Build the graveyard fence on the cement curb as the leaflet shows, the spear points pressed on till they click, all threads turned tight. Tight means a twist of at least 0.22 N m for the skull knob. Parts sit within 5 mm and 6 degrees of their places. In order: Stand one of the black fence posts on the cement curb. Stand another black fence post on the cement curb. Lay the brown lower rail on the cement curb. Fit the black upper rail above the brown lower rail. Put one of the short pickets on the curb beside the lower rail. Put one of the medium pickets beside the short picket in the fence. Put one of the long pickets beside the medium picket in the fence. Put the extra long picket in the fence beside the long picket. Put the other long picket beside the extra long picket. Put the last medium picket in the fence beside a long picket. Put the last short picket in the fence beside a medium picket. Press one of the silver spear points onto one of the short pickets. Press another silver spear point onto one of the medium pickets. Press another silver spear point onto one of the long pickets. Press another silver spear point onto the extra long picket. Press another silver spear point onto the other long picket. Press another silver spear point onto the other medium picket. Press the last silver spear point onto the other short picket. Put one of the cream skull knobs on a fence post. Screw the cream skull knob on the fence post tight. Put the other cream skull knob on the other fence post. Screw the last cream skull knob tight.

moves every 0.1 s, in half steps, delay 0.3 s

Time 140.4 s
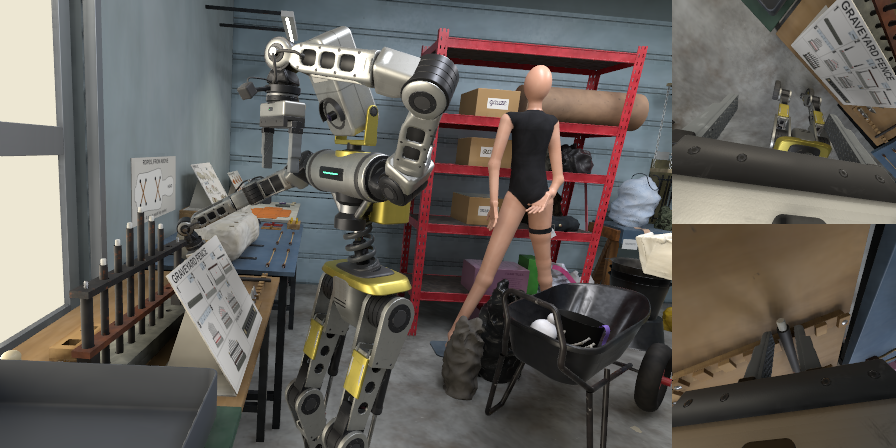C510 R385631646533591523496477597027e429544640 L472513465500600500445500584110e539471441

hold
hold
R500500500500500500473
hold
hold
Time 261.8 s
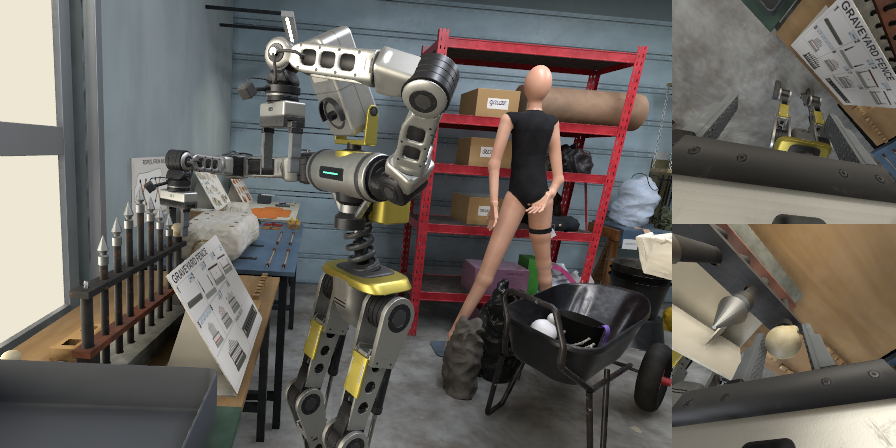C510 R386571559500600500410500544045e413521626 L472513465500600500445500584110e539470441

hold
R500500500500506500477
R500500500500518500500
R500500500500552500500
R500500500500584500500
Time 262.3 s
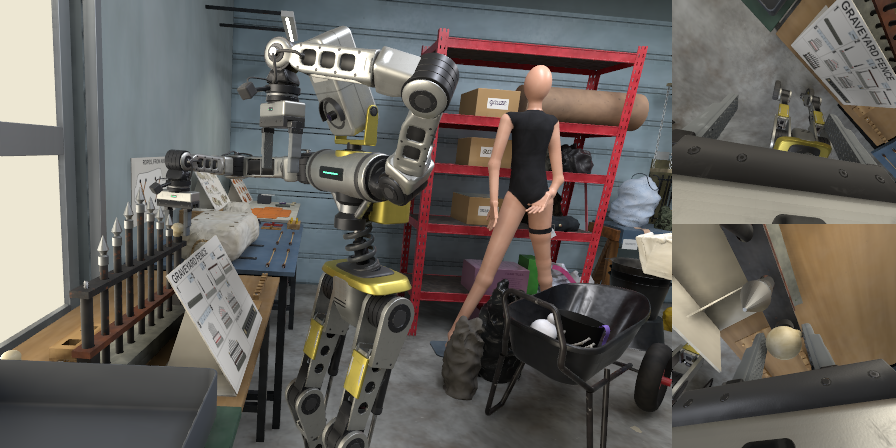C510 R386571559500600500402500519045e413522625 L472513465500600500445500584110e539470441

R500500500500598500500
R500500502500602502500
R500500502500602502500
R500500500500602500500e500498500
R500500500500602500500
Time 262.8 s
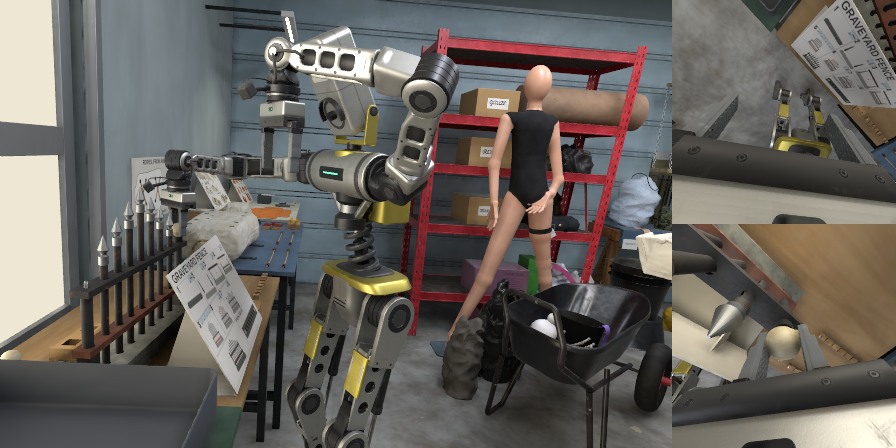C510 R386571559500600500427500569036e413522625 L472513465500600500445500584110e539470441

R500500500500598500500
R500500500500572500500
R500500500500546500500
R500500500500534500500
R500500500500532500500
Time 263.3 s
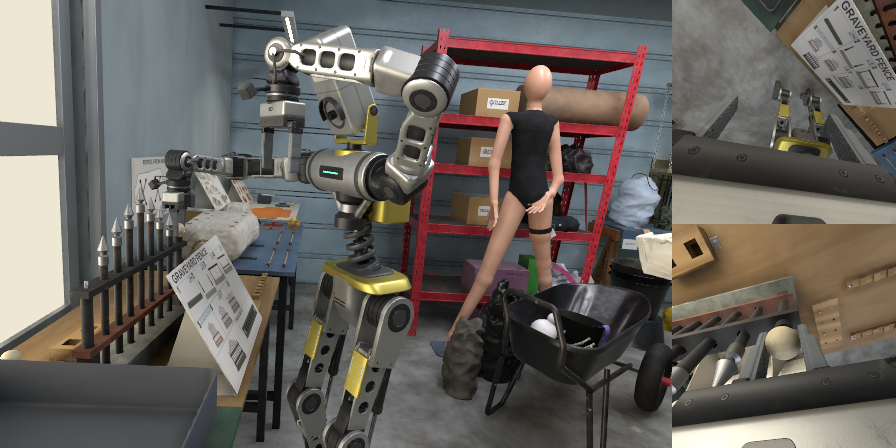C510 R386571559500600500514500599036e413522625 L472513465500600500445500584110e539470441

R500500500500532500500
R500500500500532500500
R500500500500534500500
R500500500500534500500
R500500500500534500500
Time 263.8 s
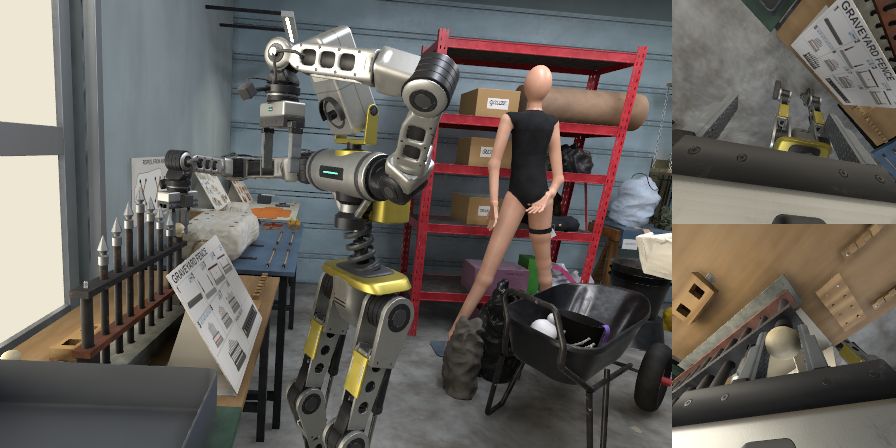C510 R386571559500600500548500588036e413523625 L472513465500600500445500584110e539470441

R500500500502534500500e498494498
R500500500502534500500
R500500500500534500500
R500500500500522500500
hold
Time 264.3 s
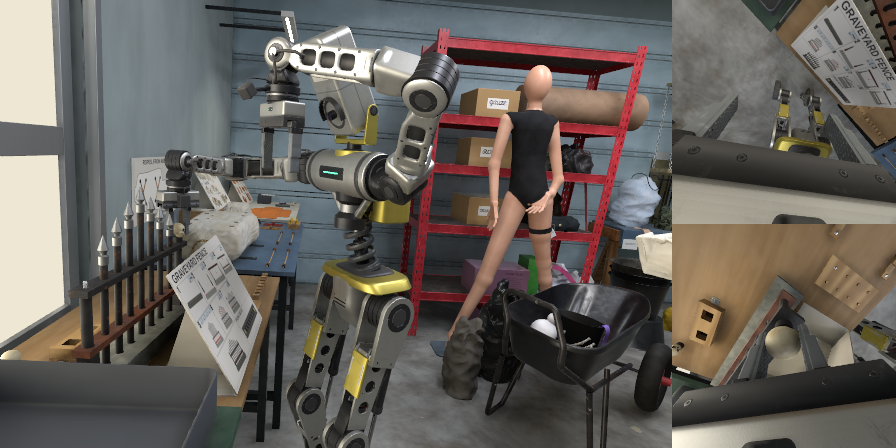C510 R386571559500600500572500570036e413523625 L472513465500600500445500584110e539470441

R500500502500504500500
hold
R500500502500506500500
R500500502500514500500
R500500502500524500500
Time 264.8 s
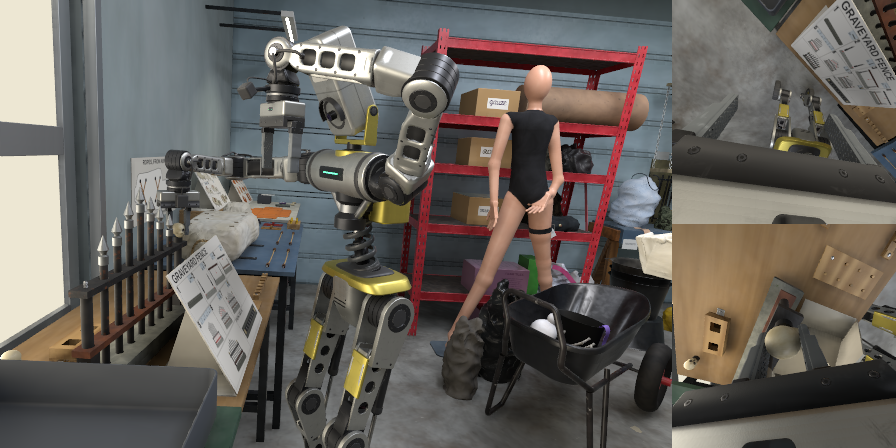C510 R386571559500600500581500559036e413522625 L472513465500600500445500584110e539470441

R500500500500530500500
R500500500500530500500
R500500500500518500500
hold
hold
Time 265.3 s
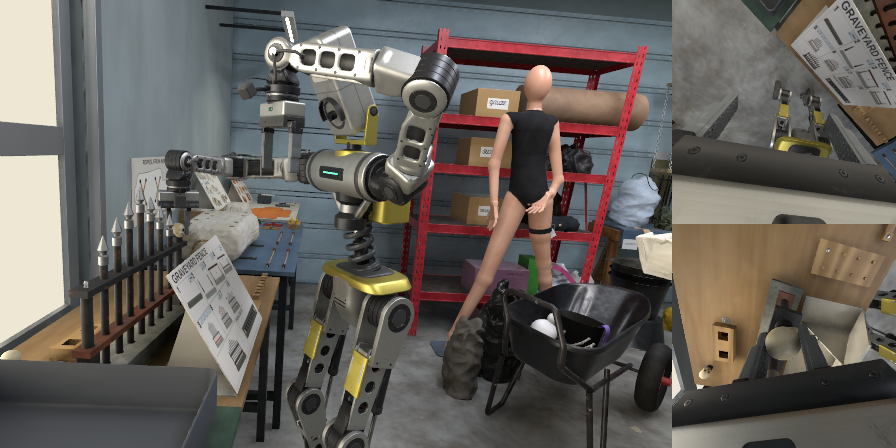C510 R386571559500600500590500544036e413523625 L472513465500600500445500584110e539470441

R500500500500504500510
hold
hold
hold
R500496500
R500476500
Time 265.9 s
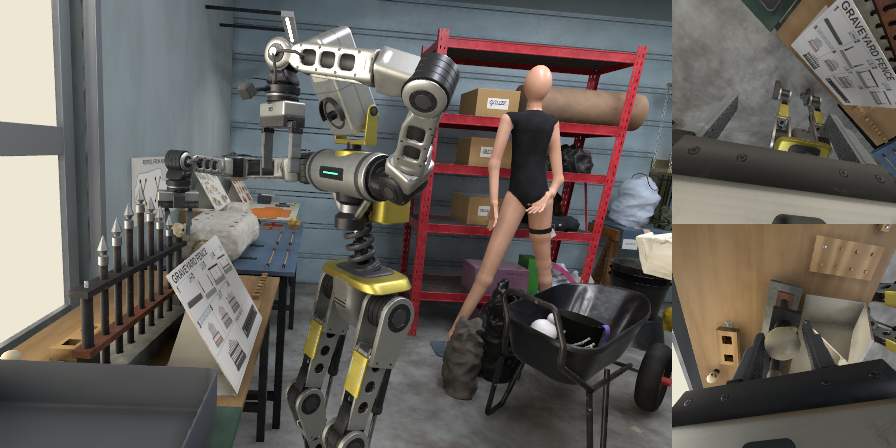C510 R386571559500600500592500539045e413523625 L472513465500600500445500584110e539470441

R500452498
R499436490496502502500
R497428486492506506500
R512432505486512507500
R530444534479518509500
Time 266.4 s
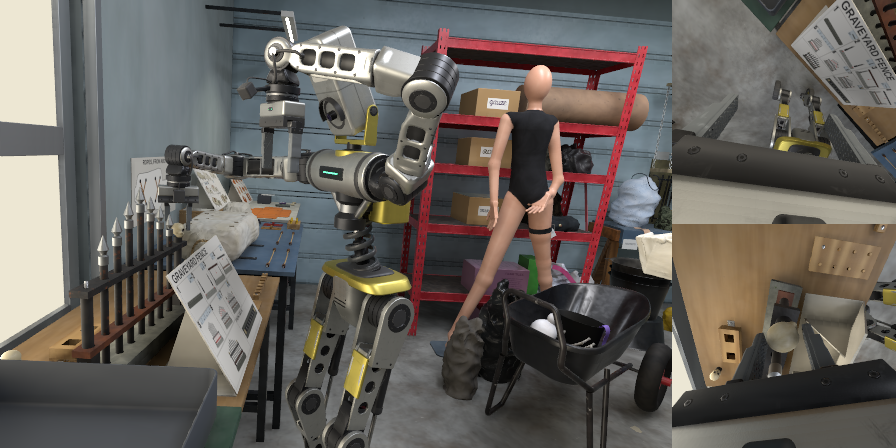C510 R386566559500600500592500539045e413521625 L472513465500600500445500584110e539470441

R544470563480524503500
R551496579484528493500
R551512583487528487500
R551518583487528485500
R549518581489530483500
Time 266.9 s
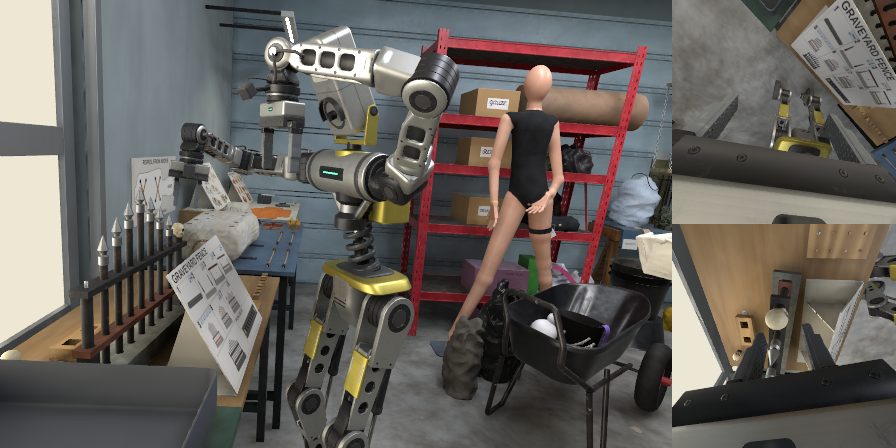C510 R392551564493599487596510525045e419517637 L472513465500600500445500584110e539470441

R545520579493530482500
R541520579495528480500e587492547
R539518579495528478500e586492537
R535514578497528478500e573490524
R529510576501528476500
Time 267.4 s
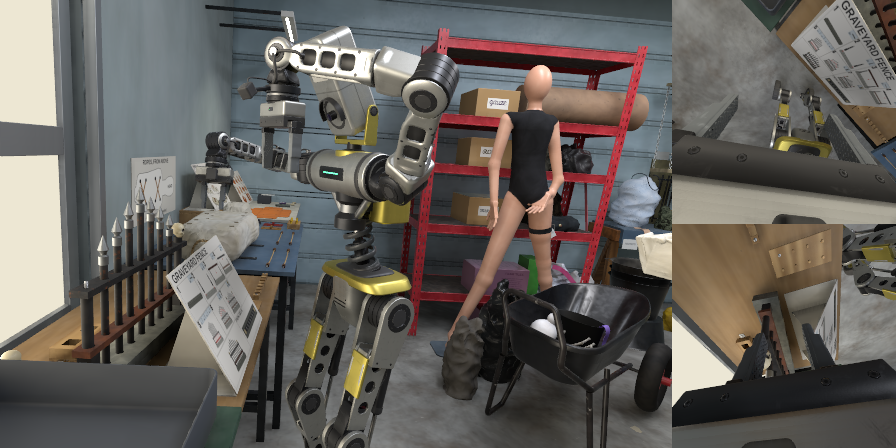C510 R405555587501597477600498496045e444513659 L472513465500600500445500584110e539470441

R516500565505526476500
R505492554507522476500
R500492532505512484500
hold
R500500500502500500500
